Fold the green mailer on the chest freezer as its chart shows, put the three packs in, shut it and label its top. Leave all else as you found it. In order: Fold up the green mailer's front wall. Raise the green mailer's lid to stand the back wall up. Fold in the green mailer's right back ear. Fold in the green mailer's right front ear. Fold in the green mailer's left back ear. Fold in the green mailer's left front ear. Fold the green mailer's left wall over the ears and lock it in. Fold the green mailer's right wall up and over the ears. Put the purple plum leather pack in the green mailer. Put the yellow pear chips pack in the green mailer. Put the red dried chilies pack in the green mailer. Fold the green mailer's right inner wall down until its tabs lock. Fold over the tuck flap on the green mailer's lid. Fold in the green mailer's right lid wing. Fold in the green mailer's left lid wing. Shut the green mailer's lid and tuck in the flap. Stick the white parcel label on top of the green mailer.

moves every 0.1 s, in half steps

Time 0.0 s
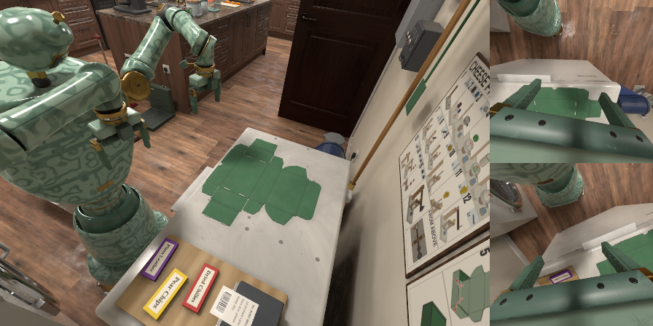C544 R426612366500600500560500580110e392566304 L472611441500600500560500580110e431552501

hold
hold
R500502500e498498500 L500502500e506496503
Re498492500 Le511490505
Re496488500 Le515484508
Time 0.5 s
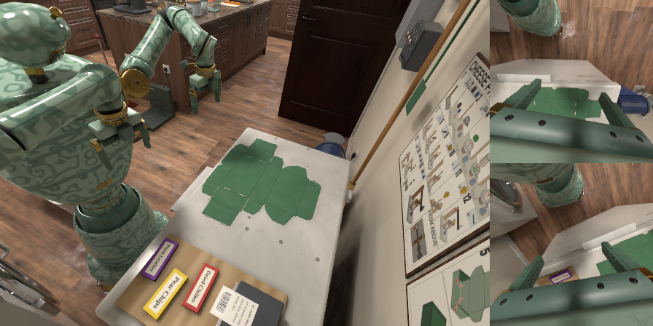C544 R427612366500600500560500580110e392565304 L472611441500600500560500580110e432551501

Re494486501 Le515484508
Re494486501 L498500500e515484508
R498500500e494486501 Le515484508
R498498500e494486501 L498498500e511486505
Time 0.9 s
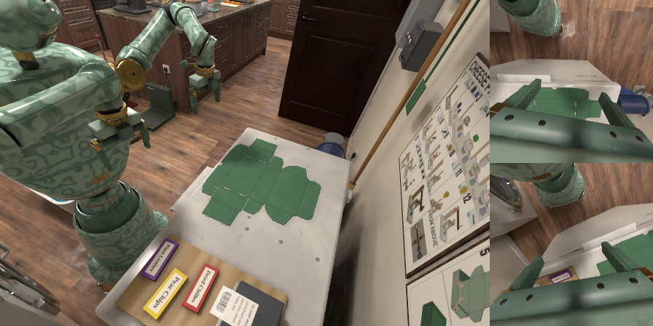C544 R426612366500600500560500580110e391562304 L472611441500600500560500580110e436548503

Re496490502 Le509490505
R500498500
hold
hold
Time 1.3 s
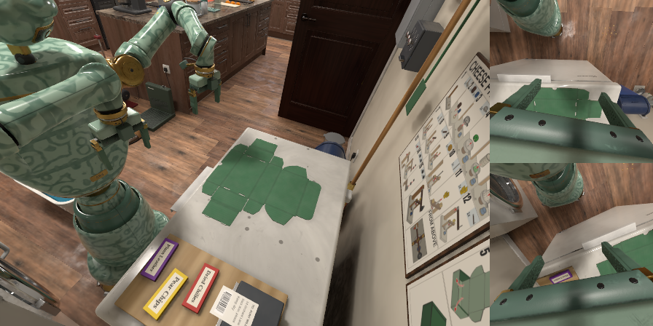C544 R426612366500600500560500580110e390561304 L472611441500600500560500580110e437546504

hold
hold
hold
B501501501
B503506504
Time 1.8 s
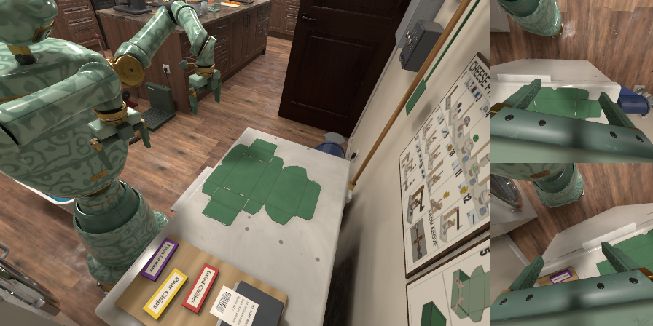C544 R426612366500600500560500580110e390561304 L472611441500600500560500580110e437546504

B508515509
B514525515
B518533520
B521539524
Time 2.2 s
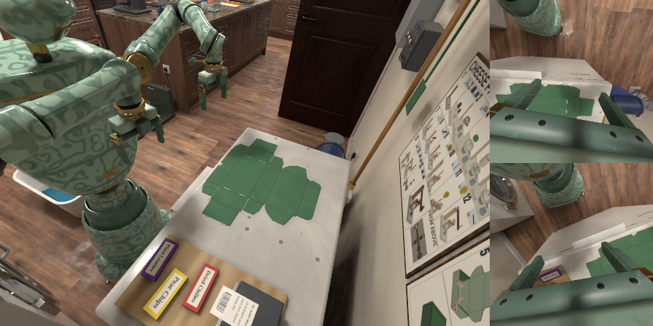C544 R438612374500600500557500582110e405561311 L480611451500600500557500582110e443546512

B523543527
B525546529
B525546529
B524545528
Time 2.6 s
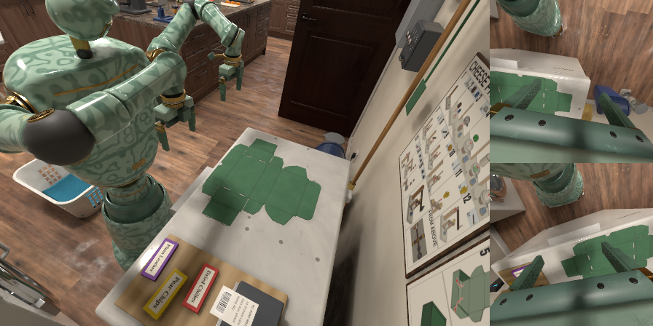C544 R461612391500600500550500587110e432561325 L496611471500600500550500587110e453546529

B522541526
B519536522
B516529518
B511519512
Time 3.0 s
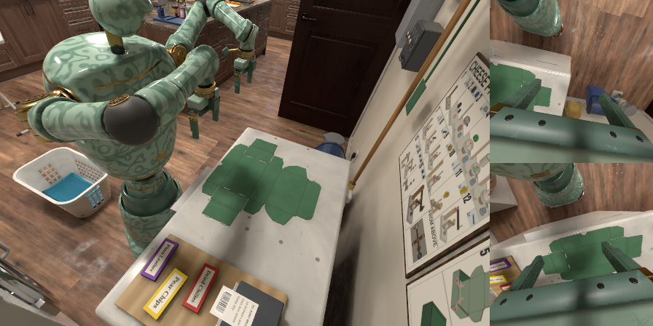C544 R478612407500600500544500590110e454561339 L508611489500600500544500590110e461546543

B506510506
hold
hold
hold
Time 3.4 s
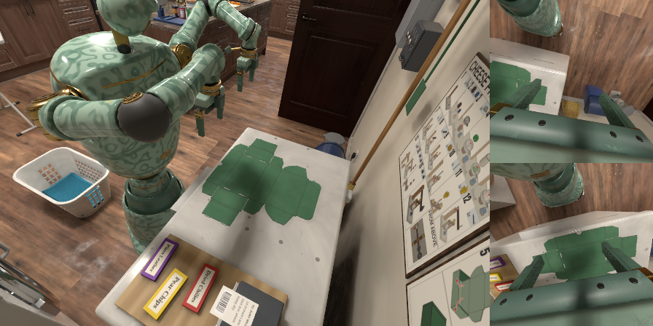C544 R480612409500600500543500590110e457561341 L509611491500600500543500590110e462546546

hold
hold
hold
hold
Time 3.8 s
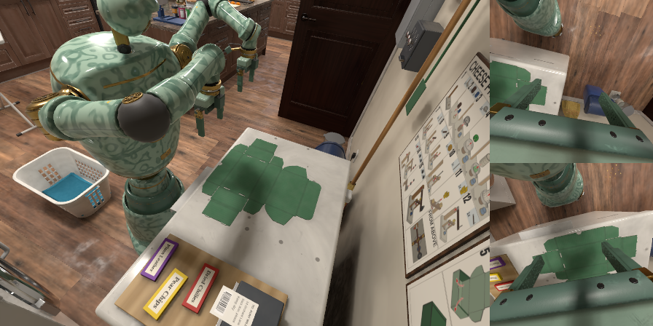C544 R480612409500600500543500590110e457561341 L509611491500600500543500590110e462546546

E491500
E467498
E433497
E400495
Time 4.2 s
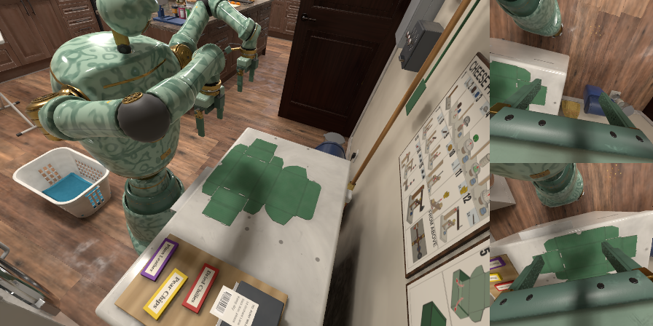C544 R480612409500600500543500590110e457561341 L509611492500600500543500590110e462546546

E377494
E367494
E373494
E394495
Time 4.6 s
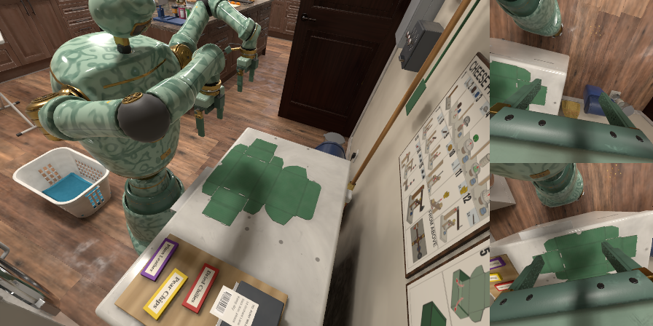C544 R480612409500600500543500590110e457561341 L509611491500600500543500590110e462546546

E428497
hold
hold
hold
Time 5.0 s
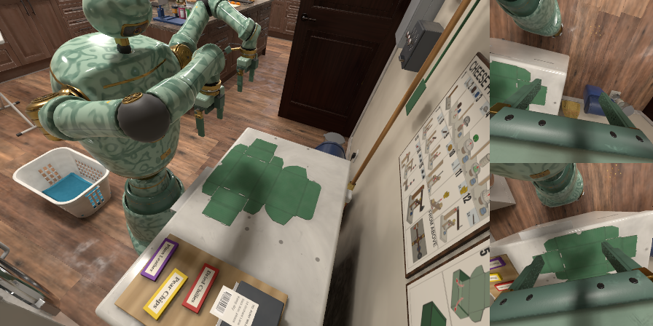C544 R480612409500600500543500590110e457561341 L509611491500600500543500590110e462546546

hold
hold
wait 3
R497500502504502502500
R493502507508504505500e497502492
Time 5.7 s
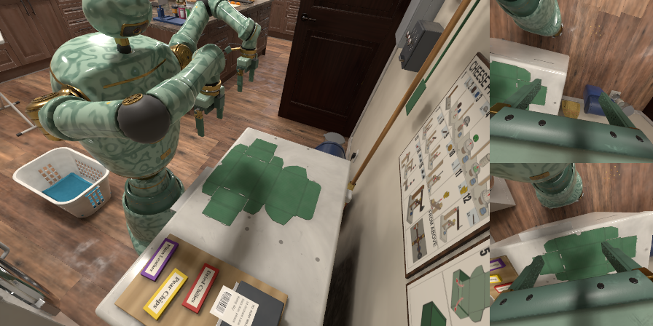C544 R480612409500600501543499590110e457561341 L509611492500600500543500590110e462546546

R489502512514508507500e496502491
R483500518519512511500e495506484
R479500523526514514500e493512478
R476496530531520518500e491512475
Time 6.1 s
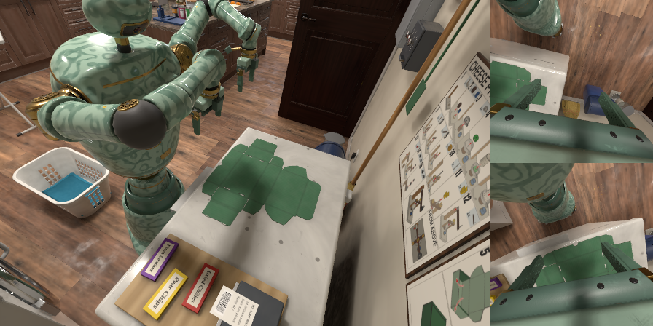C544 R476612414491598518552489584110e456562337 L509611492500600500543500590110e462546546

R474490536537526524500e489518469
R474480541540530529500e487520465
R476470544545536533500e485520467
R480456546550544539500e480524458
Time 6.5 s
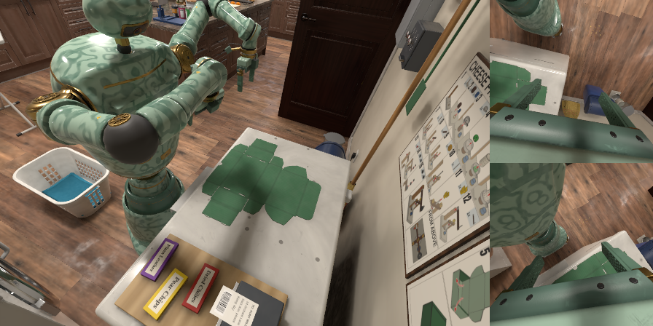C544 R471608423480584551575480563110e453566331 L509611491500600500543500590110e462546546

R487442546552550547500e478524459
R503428541555556555500e475524459
R519418533558562563500e472528456
R540412517559566569500e469536453
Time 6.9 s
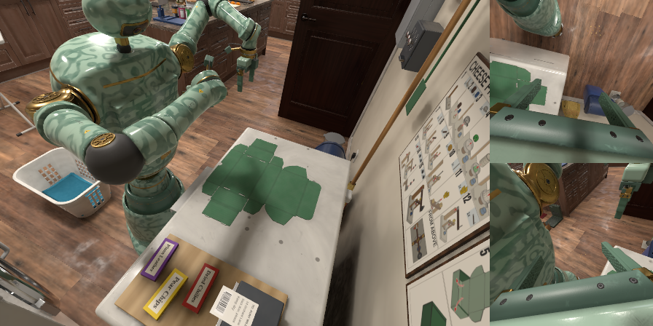C544 R472594431480552583596495526110e448570322 L509611492500600500543500590110e462546546

R561410498558570574500e466534455
R582416475559572583500e463532457
R598430453560572588500e461534459
R609454429557572592500e459536460
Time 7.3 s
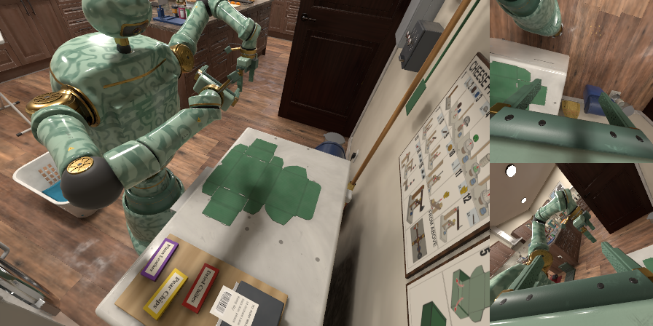C544 R491576424518505598579558482110e441577313 L509611492500600500543500590110e462546546

R617480405556574593500e456532462
R614508385557574594500
R602540374554572594500
R583568364550570591500e455524472
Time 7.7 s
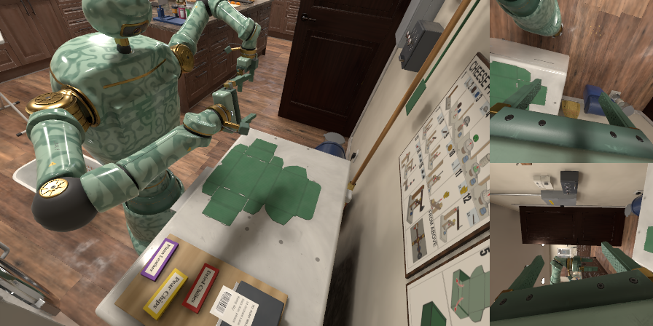C544 R514580399567499575512599490110e431582305 L509611491500600500543500590110e462546546

R561590362548568588500
R535608367543566584500
R510614376540562579500
R488616386534558574500e456516481
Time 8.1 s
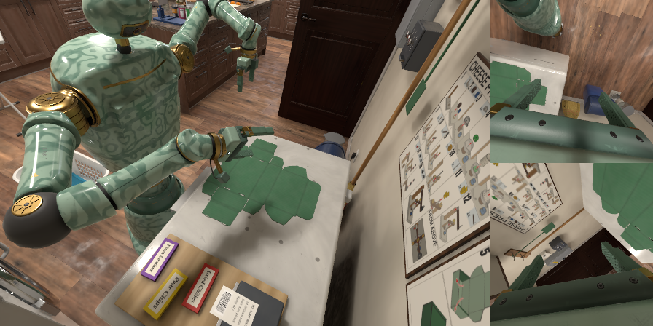C544 R520603372587528541458586529110e421587300 L509611491500600500543500590110e462546546

R470614400529554570500e461516485
R458606413524548563500e466510489
R450592430519542555500e473506491
R447580444515536548500e476506492
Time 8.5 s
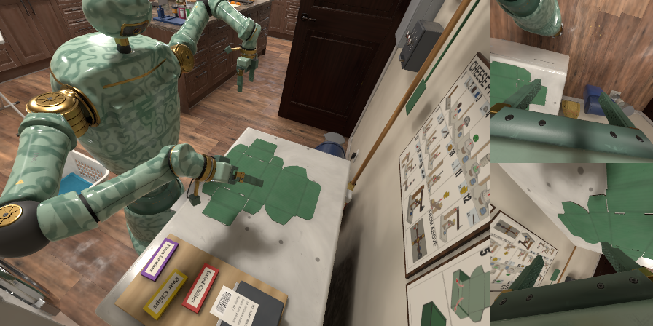C544 R511624355578560521442555559110e413590297 L509611491500600500543500590110e462546546

R449564455512530540500e480504494
R455548465509524532500e482504495
R463536476505518523500
R475524488503512515500
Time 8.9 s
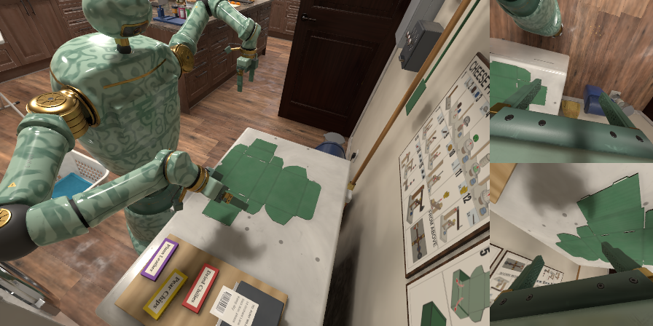C544 R502634348567574513443539572110e409591296 L509611491500600500543500590110e462546546

R488512493501506509500
R496502498
hold
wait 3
L500500500
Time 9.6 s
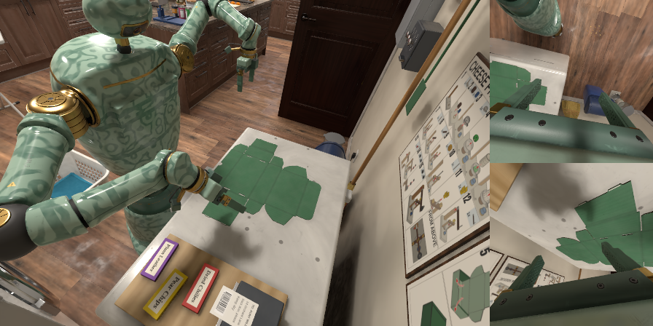C544 R501635347565575512443537573110e409590296 L509611491500600500543500590110e462546546

L503504498497502499500
L509512492490508499500
L518522484484514498500
L525532472478518495500
